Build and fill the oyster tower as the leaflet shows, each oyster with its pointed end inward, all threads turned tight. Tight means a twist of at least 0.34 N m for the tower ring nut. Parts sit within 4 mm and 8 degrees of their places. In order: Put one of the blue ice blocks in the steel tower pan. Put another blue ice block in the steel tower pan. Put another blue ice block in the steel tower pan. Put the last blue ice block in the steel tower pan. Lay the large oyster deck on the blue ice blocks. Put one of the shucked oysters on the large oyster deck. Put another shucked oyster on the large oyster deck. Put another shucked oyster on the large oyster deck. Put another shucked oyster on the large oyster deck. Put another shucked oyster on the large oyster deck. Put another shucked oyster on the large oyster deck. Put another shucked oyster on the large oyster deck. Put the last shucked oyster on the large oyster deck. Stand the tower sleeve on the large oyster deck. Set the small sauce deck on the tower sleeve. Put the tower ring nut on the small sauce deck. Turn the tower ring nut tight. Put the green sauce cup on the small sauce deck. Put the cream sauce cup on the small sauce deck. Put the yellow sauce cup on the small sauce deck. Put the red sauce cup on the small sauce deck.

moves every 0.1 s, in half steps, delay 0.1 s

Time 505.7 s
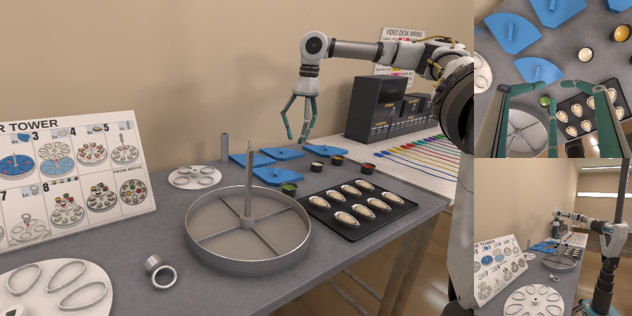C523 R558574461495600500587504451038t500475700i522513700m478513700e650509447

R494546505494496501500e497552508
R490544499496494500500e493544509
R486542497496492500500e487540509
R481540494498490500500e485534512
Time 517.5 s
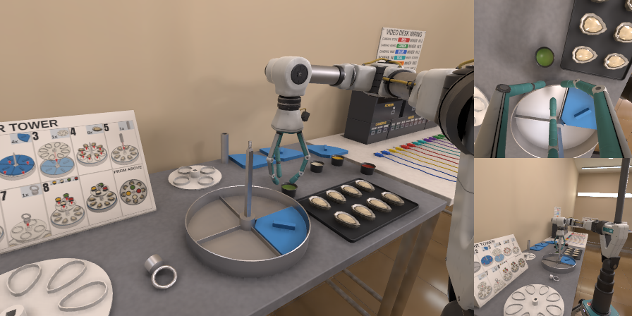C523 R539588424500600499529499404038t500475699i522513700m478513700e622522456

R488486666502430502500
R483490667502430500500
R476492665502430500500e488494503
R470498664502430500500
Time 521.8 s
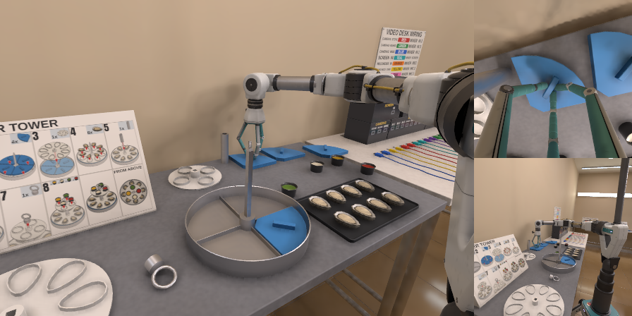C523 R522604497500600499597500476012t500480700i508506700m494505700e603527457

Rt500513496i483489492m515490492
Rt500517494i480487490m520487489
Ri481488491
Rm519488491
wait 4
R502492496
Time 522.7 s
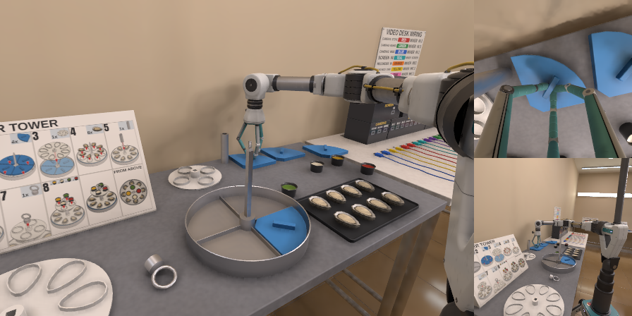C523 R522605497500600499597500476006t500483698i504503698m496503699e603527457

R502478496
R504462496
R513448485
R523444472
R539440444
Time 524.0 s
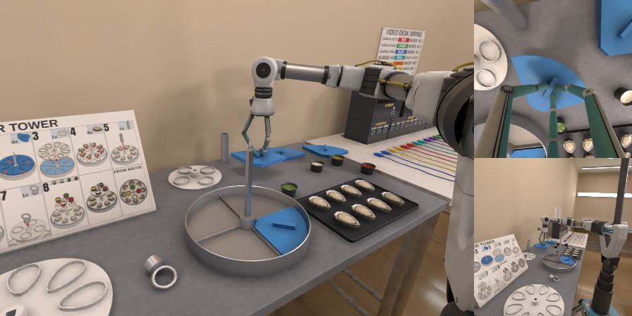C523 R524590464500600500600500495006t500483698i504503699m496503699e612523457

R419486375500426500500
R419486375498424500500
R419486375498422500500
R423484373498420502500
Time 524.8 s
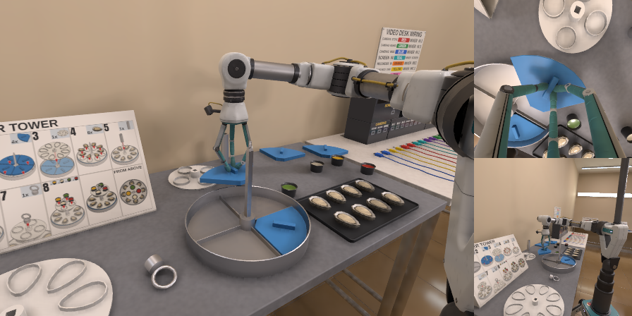C523 R500586426500600499572500569006t500483698i504503699m496503699e582521453

R450490362500428502500
R458496365500434502500
R468506377500444500500
R480516403498456500500
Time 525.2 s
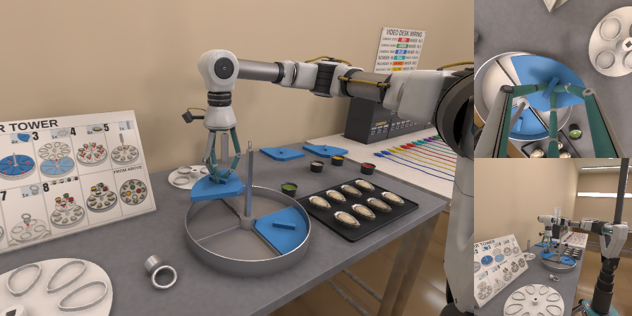C523 R493586405500600500541500591006t500483698i504503699m496503699e568521448

R489522433498470500500
R496518462498482500500
R500510480
hold
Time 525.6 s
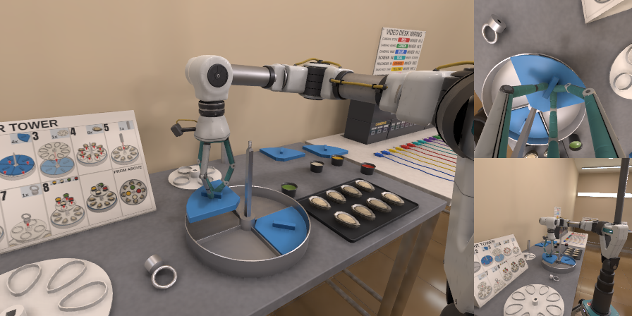C523 R491589395500600499526501597006t500483698i504503699m496503699e564523446

R501500494500498502500
hold
hold
hold
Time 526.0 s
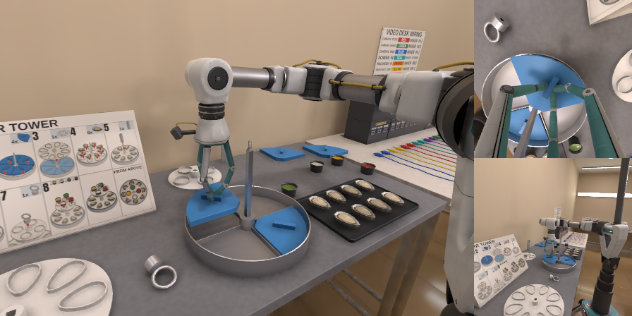C523 R491590394499600499525501597006t500483698i504503699m496503699e564523446

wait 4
R502496498
hold
hold
R504512496504500500500
R506528495506500499500
R506546495e498514498
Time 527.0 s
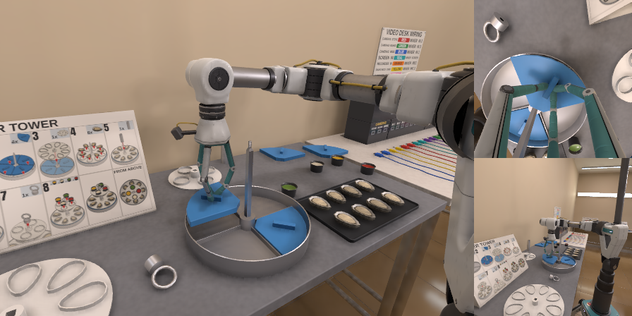C523 R491591395499600500525500597006t500483698i504503699m496503699e563524446

R504556496e502518500
R502552496
R502546498t500511496i486491493m514491493
R500528498t500504499i495497498m505497498
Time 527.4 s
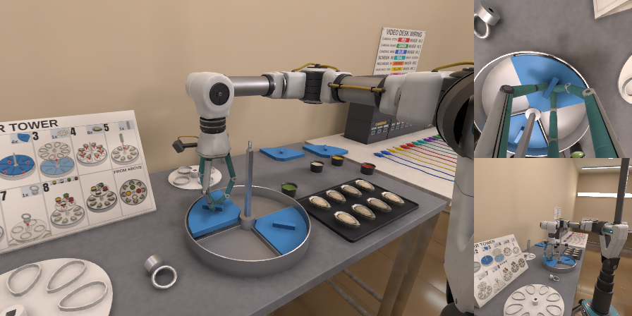C523 R491599394500600502525499597006t500483698i504503699m496503699e563527445

R502514498t500499500i501500500m499500500
Rt500499500i501501500m499501500
Rt500499500i502501500m499501500
Rt500498500i502501500m498501500
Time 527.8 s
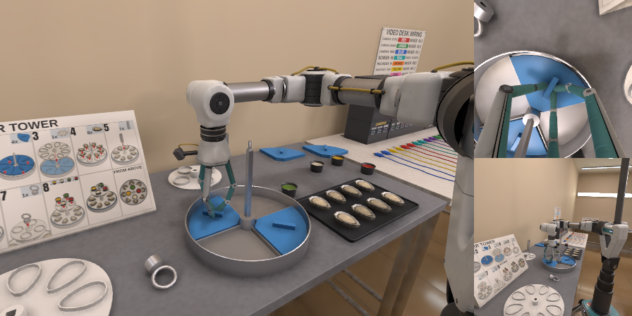C523 R491602394499600502525499597011t500480699i506505699m495505699e563527445

Rt500494500i506503500m493503500
Rt500491500i512506500m483508500
Rt500492500i511506500m482509500
Rt500494501m485508500
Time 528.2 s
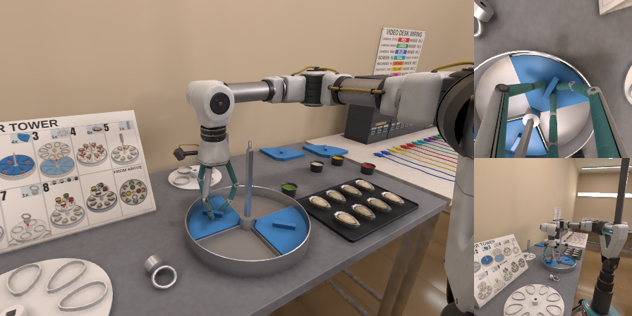C523 R491602394499600502525499597034t500472699i517510699m481511699e563528445

R500498498502502500500t500499501i503501501m494503501
Rt500503501m502499501
Rt500504500m503498500
Rt500505500m504497500
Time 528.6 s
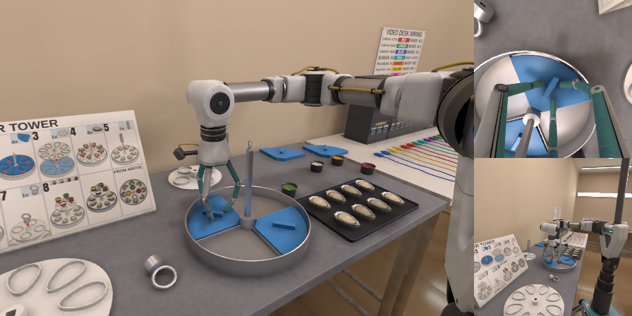C523 R491602394500600502525498597039t500473699i520511700m477513700e563527445

R502500498t500504499i494497498m506497498
R502500498t500510497i487493495m513492496
Rt500515495i481489492m519489493
Rt500498501i506504502m496502502
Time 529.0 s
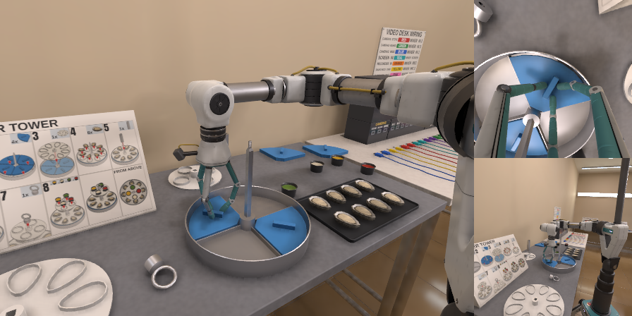C523 R491602394500600502525498597013t500482697i508505695m490506695e563527445

Rt500494503i513507504
R502488498t500491503i519509505m484509505
R502472498t500493502i507503501m494504501
R507454507500504500500t500494501i502501500m498501500
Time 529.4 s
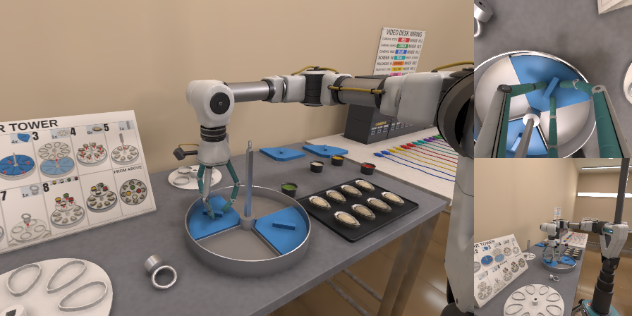C523 R491601395500600502525498597041t500474700i524513700m477513700e563527445

R517440524500512500500t500500499
R534438555500522500500t500502499i499500500
R551442589500530500500
R568452618498540500500
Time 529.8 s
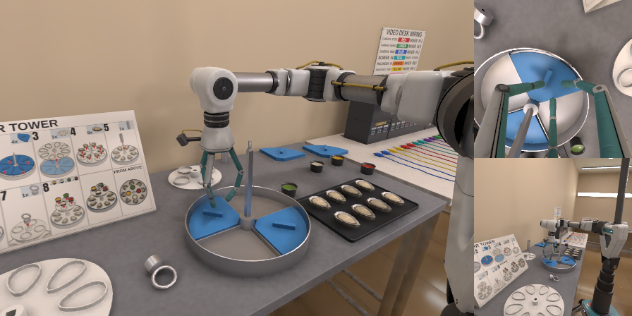C523 R495592401500600502534498594039t500474699i523513699m477513700e570523449

R578462635498546500500
R581472645498550502500
R583480648500554500500
R585488648500556500500
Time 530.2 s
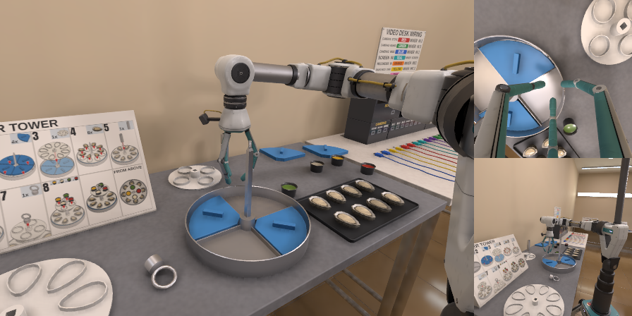C523 R507588423499600501556500583039t500474699i522513700m477513700e590522455

R585492648500558500500e622496514
R585496648500560500500e617496508
R583500650500560500500e607496503
R583504650500562500500
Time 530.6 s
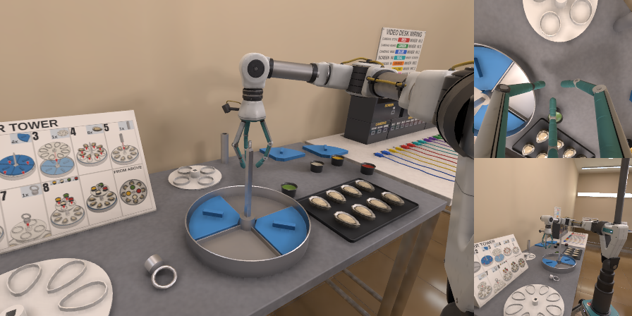C523 R519587447499600500579500561039t500474699i522513700m477513700e608522457

R583508650500562500500
R583508648500562500500
R585510648500560500500
R585514648500560500500
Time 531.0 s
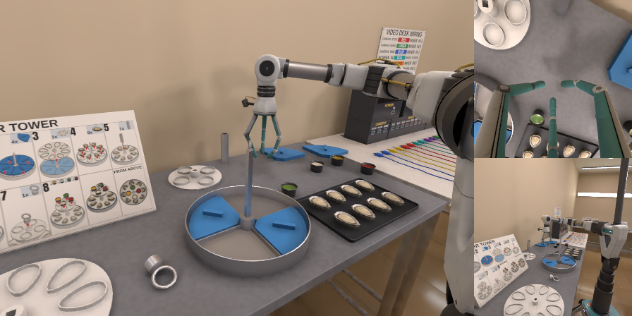C523 R531589470499600500595501532039t500474699i522513700m477513700e620523456

R585516648502558498500
R583520648502556498500
R583520648502554500500e510500499
R581522645502550500500
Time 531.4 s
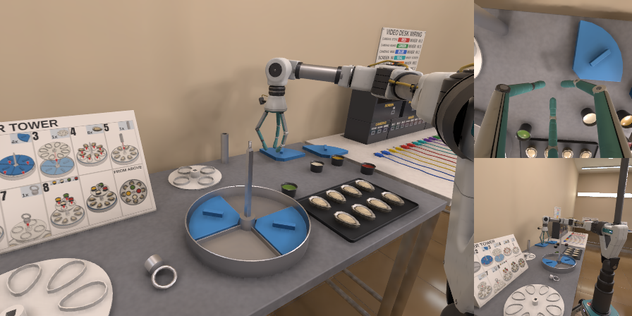C523 R544592494500600499600500502039t500474699i522513700m477513700e625523456

R580524639502544500500
R570522620502536500500
R554516593502528500500
R536510561502520500500
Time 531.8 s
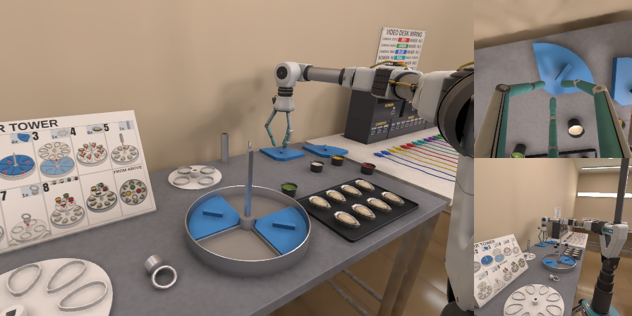C523 R555596514500600499598500481039t500474699i522513700m477513700e624524456

R523504534
R512500515
hold
hold
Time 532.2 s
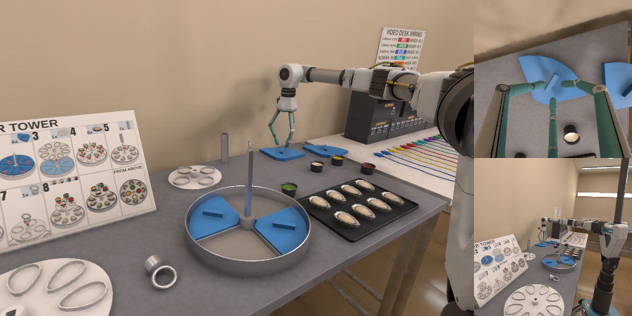C523 R557597519500600499597500476039t500474699i522513700m477513700e623524456

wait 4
R500494496
hold
hold
hold
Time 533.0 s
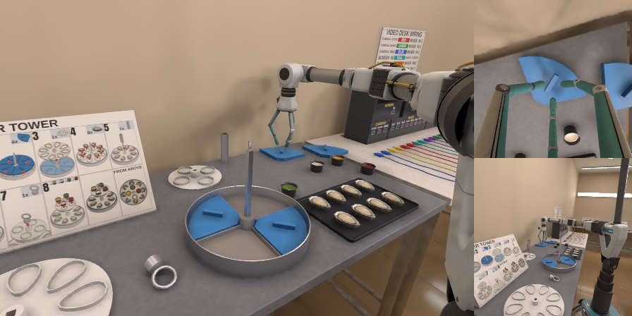C523 R557597519500600500597500476039t500474699i522513700m477513700e623524456

hold
R502508496
R504518496500502500500
R506530495
R504536496
R504534496
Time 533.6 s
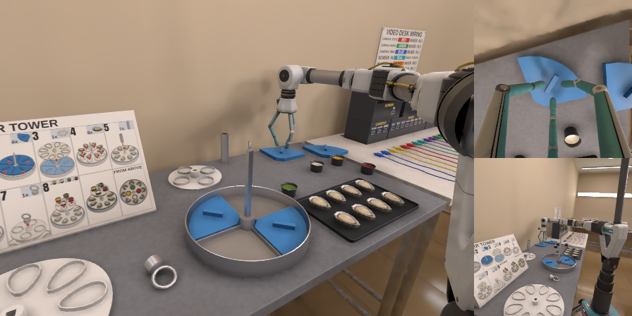C523 R557600519500600500597500475039t500474699i522513700m477513700e623525456

R502528496
R502518496
R502508496
hold
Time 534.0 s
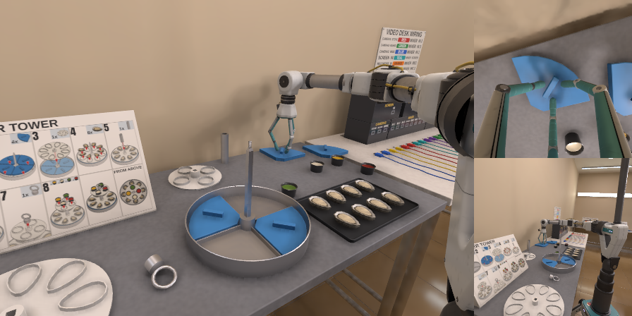C523 R558604518500600499597500475039t500474699i522513700m477513700e623526456

Rt500502500i498499500m503499500
Rt500504500i496497500m505497500
Rt500504500i496497500
Rt500504500i496498500m504497500
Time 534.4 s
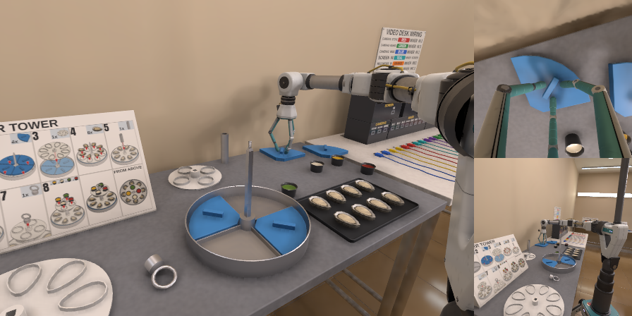C523 R558605518500600500597500475031t500478699i519511699m482511700e623526456

Rt500504500i496498500m505497500
Rt500504500i496498500
Rt500504500i496498500m505498500
Rt500499500i496498500m505498500
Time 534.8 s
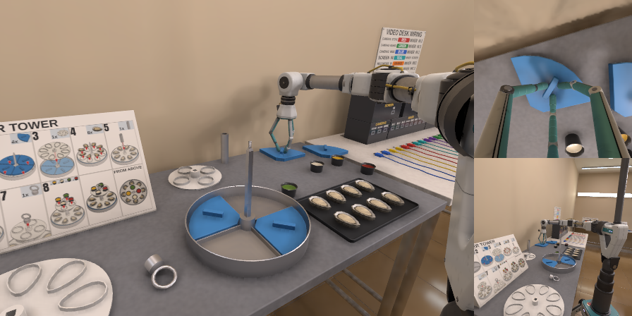C523 R558605518500600500597500475021t500482700i515508699m487507700e623526456

Rt500499500i496498500m505497500
Ri496498500m504497500
Ri496498500m505497500
Ri496497500m505497500
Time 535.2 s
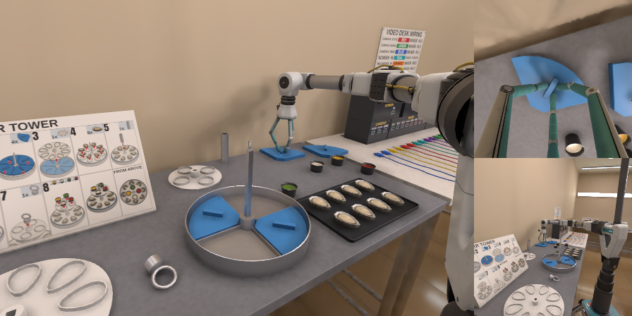C523 R558605518500600499597500475014t500481699i510506699m492505700e623526456

Ri496497500m505497500
Ri496497500m505496499
Rt500504499i496497498m506496497
Rt500511497i489493495m512492494
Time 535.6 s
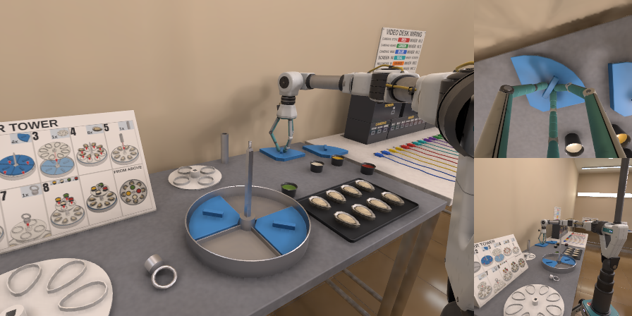C523 R558605518500600499597500475009t500481699i506504699m496504700e623526456

Rt500517494i482490491m518488490
Rt500517494i482489491m519488490
Rt500517494i481489490m519487490
hold
Rt500516495i482489491
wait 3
R502492496
R502480496
R499464492
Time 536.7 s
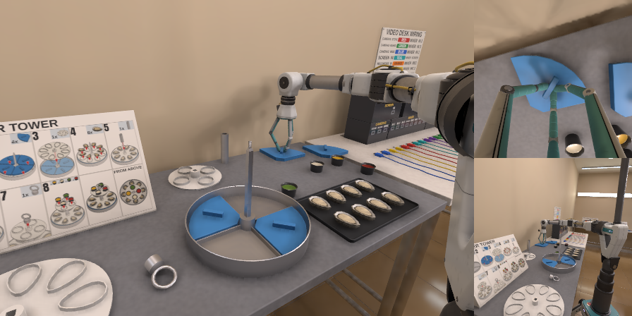C523 R558604518500600499597500475006t500483699i505504698m497503699e623526456

R494452479
R488446457
R477442428
R468440401
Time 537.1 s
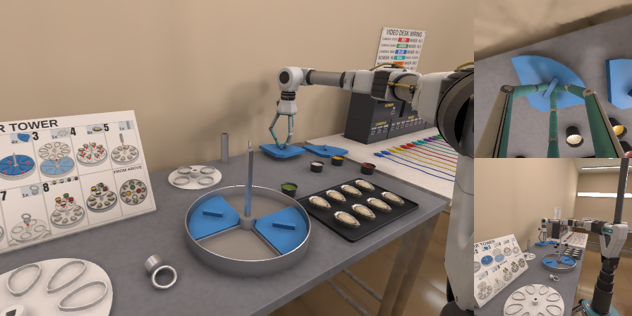C523 R556598514500600500597500475006t500483699i505504698m497503699e625524456

R460442379
R457446370
R454450366m518486491
R454454364
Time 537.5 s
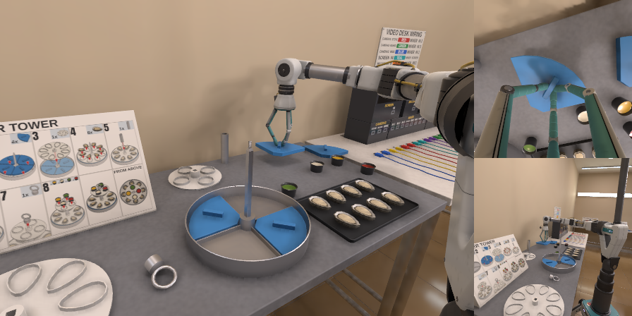C523 R550590495500600500597500475006t500483699i505503698m497503699e630523455

R454460362e496490502
R454462360
R454466360
R454470360
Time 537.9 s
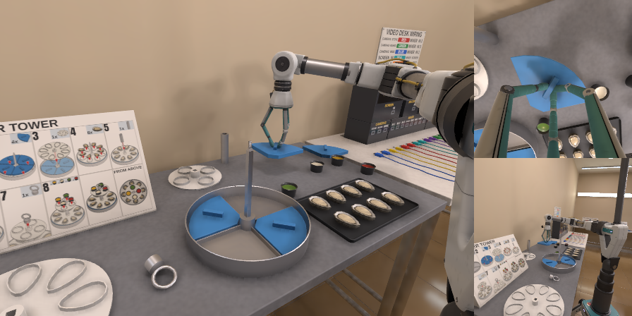C523 R542584475500600500597500475006t500483699i505503698m496503699e629522455

R454474360
R452476358
R452480358
R454484358
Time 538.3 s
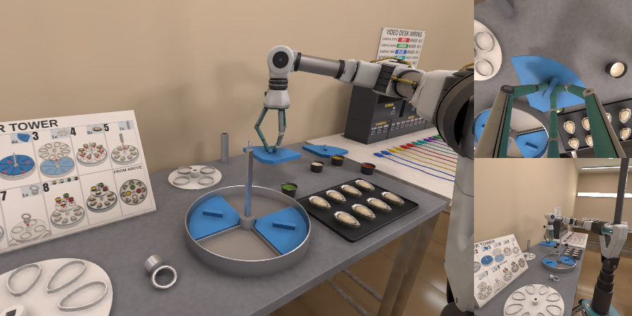C523 R535581453500600500597500475006t500483699i505503698m496503699e623521456

R454490358e434494507
R454494358e428492505
R452502358500500500500
R454510360
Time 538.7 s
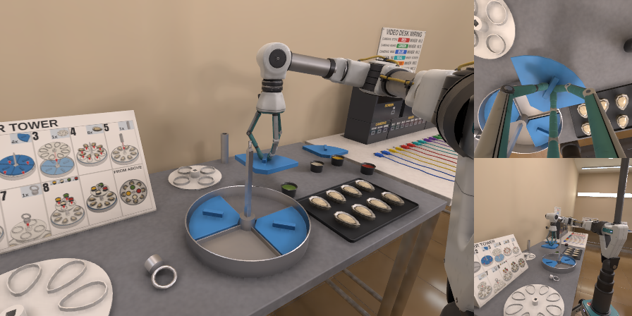C523 R528581432500600500597500475006t500483699i505503698m496503699e612520457

R457524368
R462534379
R471540408
R482540440
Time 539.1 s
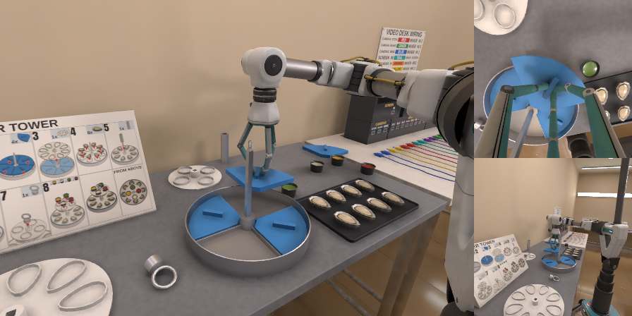C523 R522585413500600500597500475006t500483699i505503698m496503699e598522456

R491530467
R496518484
Rm517485491
hold
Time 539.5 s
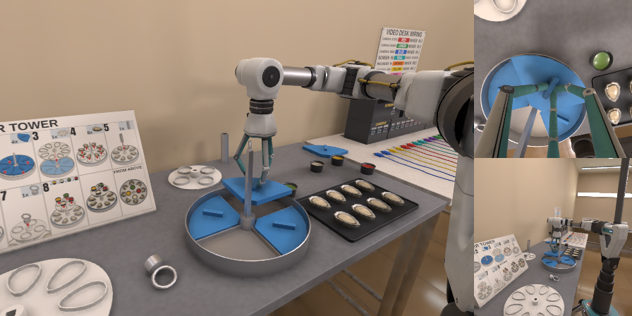C523 R520590410500600500597500475006t500483699i505503698m496503699e595523456

hold
R502496496
hold
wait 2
R500510496
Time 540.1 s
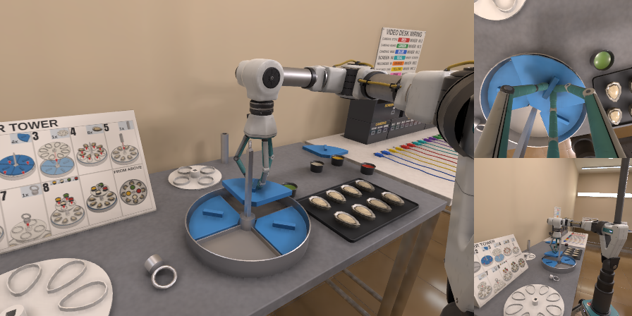C523 R520590409500600500597500475006t500483699i505503698m496503699e595524456

R499526494498498500500
R499544492e510514503
R499552494e508516501
R502550496e508516501
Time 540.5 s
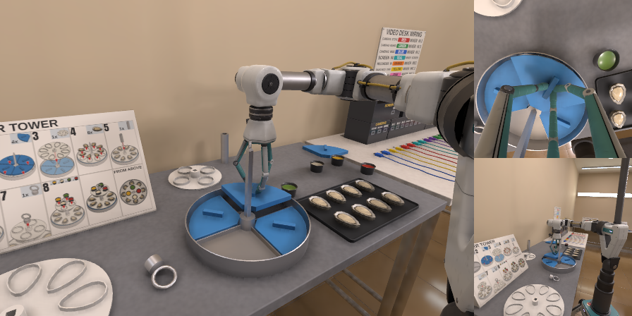C523 R520596409500600499597500476006t500483699i505503698m496503699e595525456

R502544496t500513496i486491494m513489494e508514501
R502528496t500504499i495497498m504496498
Rt500499500i501500500m499500500
Rt500499500i501501500m499500500
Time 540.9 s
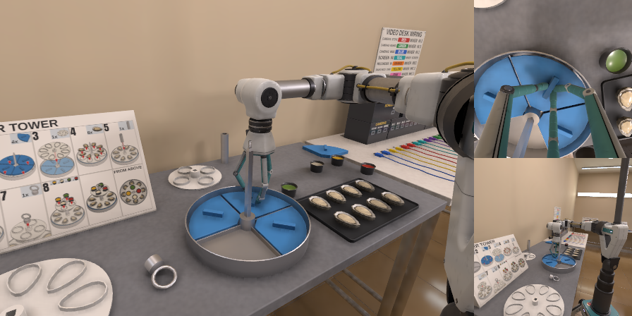C523 R520602409500600499597500476008t500481699i505504699m495504700e595527456

Rt500499500i502501500m499501500
R500500498t500498500m498501500
Rt500495500i506503500m493503500
Rt500491500i512506500m483508499
Rt500494500m481509499
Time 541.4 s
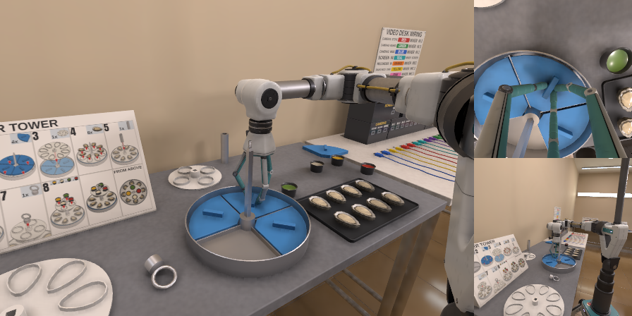C523 R520602409500600499597500476018t500477699i510506699m491506699e595527456

Rt500498500i509504500m485508499
Rt500501501m498501501
Rt500504500i502501501m502499501
Rt500504500
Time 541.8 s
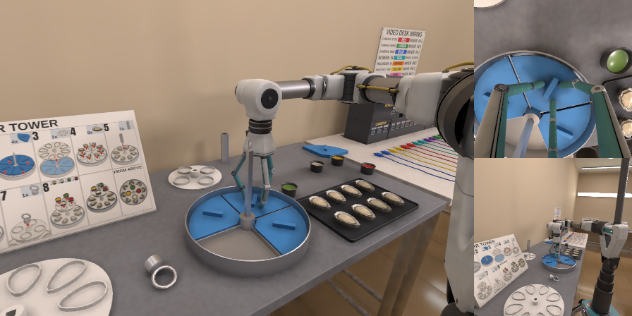C523 R520602409500600499597500476040t500473700i520511699m476514699e595527456

Rt500502500i499500500
Rt500506499i491496498m508495498
Rt500511496i485492495m515491495
Rt500513496i485491495m516491495
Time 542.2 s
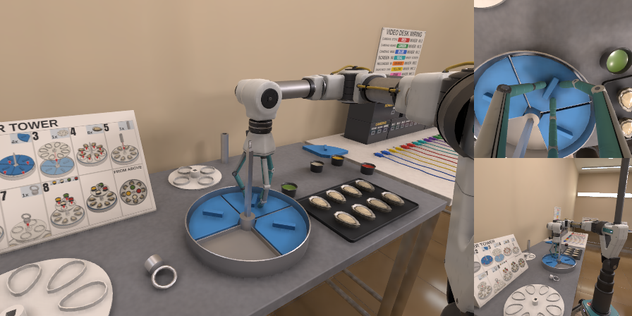C523 R520602409500600499597500476027t500479699i515509698m482510698e595527456

Rt500495501i508504502m494504502
Rt500493503i514507505
R502486498t500490503i517509504m485508504
R502470498i507504501m494503501
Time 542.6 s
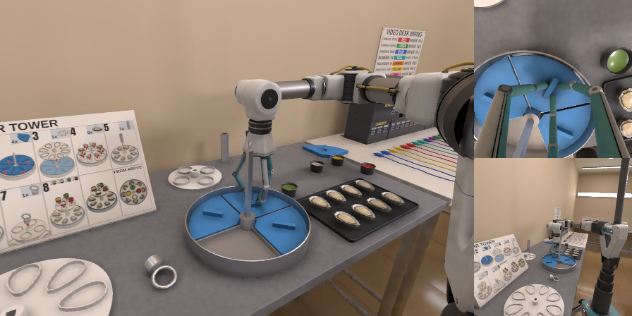C523 R520602409500600499597500476031t500477699i518510699m481511699e595527456

R507454507t500497500m498501500
R520442522t500501499i499500500
R541440548t500502499i499499500
R564444578
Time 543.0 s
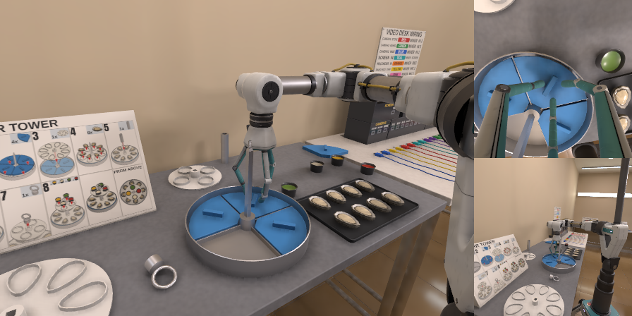C523 R521595411500600499597500476040t500473700i523513700m477513699e599524457

R583452602500502500500t500501500
R594462619i499500500
R601472627
R604480630
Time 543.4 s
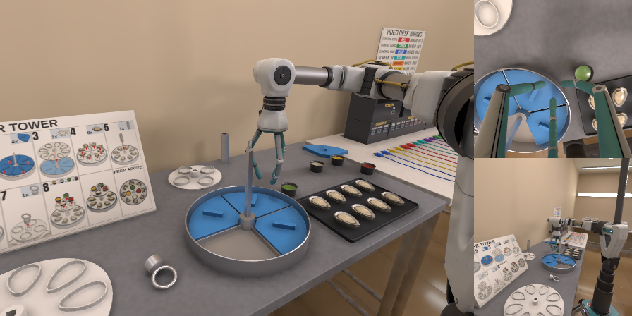C523 R533589426499600499597500475039t500475699i522513700m477513699e620523456

R604486630
R604490630
R604494630
R606498630
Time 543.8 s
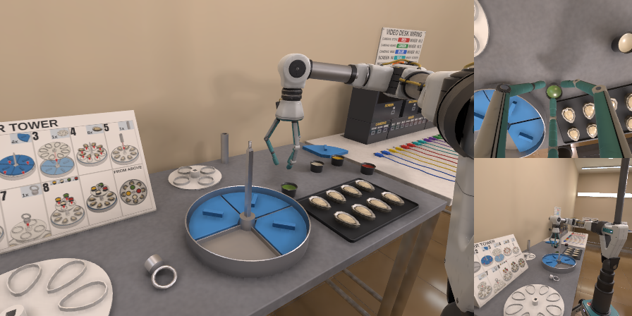C523 R549587447499600498597500475038t500475699i522513700m477513699e639522452

R606502632
R606502632502502500500
R606506632e563500472
R606508632e552502475
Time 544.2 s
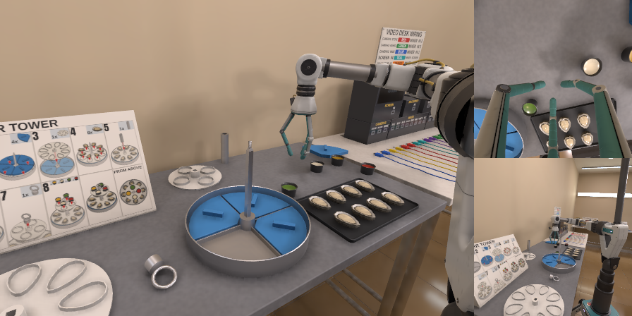C523 R564587468499600498597500475038t500475699i522513700m477513699e652522447

R606510630e540504478
R604512630e530502483
R606514630e517502490
R604516630
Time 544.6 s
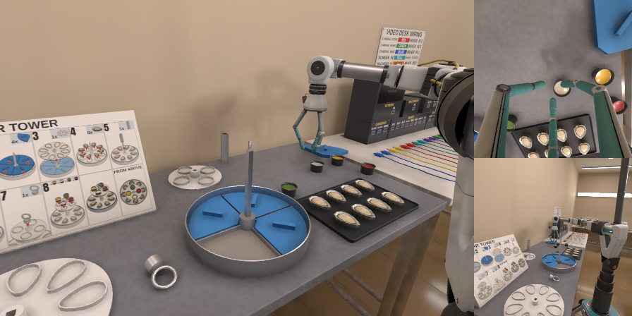C523 R580589489499600498597500475038t500475699i522513700m477513699e658522444

R606518630504502500500
R606520630
R603520626
R597520621
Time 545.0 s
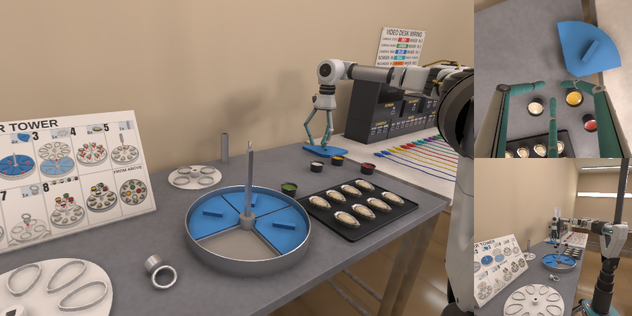C523 R596593509499600498597500474038t500475699i522513700m477513699e657522444

R583518604
R564514580
R543508552
R525502530
